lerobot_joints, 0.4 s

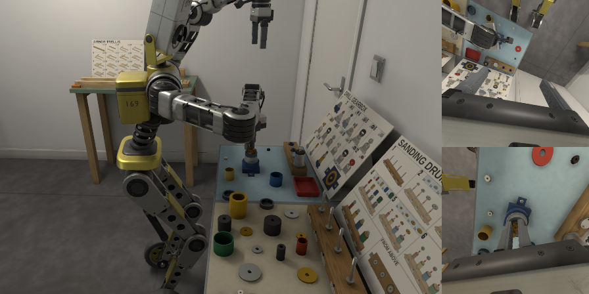R joints 85 50 -85 124 88 -93 145, 354 -168 92, 0 0 -100, 95 33 0, 12. L joints 151 -17 -138 37 -9 110 -139, 401 -47 452, 0 0 -100, 0 100 0, 110. Torso joints 372. Base. Camera 83 -1243 613, 13 89 -43, 99 -15 0
{"right_j1.pos": 84.9, "right_j2.pos": 50.3, "right_j3.pos": -85.2, "right_j4.pos": 124.3, "right_j5.pos": 87.8, "right_j6.pos": -92.7, "right_j7.pos": 144.7, "right_grip.pos": 11, "left_j1.pos": 150.8, "left_j2.pos": -16.6, "left_j3.pos": -137.8, "left_j4.pos": 37.5, "left_j5.pos": -8.8, "left_j6.pos": 109.9, "left_j7.pos": -138.8, "left_grip.pos": 100, "t1.pos": 371.6, "forward.pos": 0.0, "left.pos": 0.0, "turn_left.pos": 0.0}

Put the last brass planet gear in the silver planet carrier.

{"right_j1.pos": 84.9, "right_j2.pos": 50.3, "right_j3.pos": -85.2, "right_j4.pos": 124.3, "right_j5.pos": 87.7, "right_j6.pos": -92.7, "right_j7.pos": 144.7, "right_grip.pos": 47, "left_j1.pos": 150.8, "left_j2.pos": -16.6, "left_j3.pos": -137.8, "left_j4.pos": 37.5, "left_j5.pos": -8.7, "left_j6.pos": 109.9, "left_j7.pos": -138.8, "left_grip.pos": 100, "t1.pos": 371.6, "forward.pos": 0.1, "left.pos": 0.0, "turn_left.pos": 0.0}
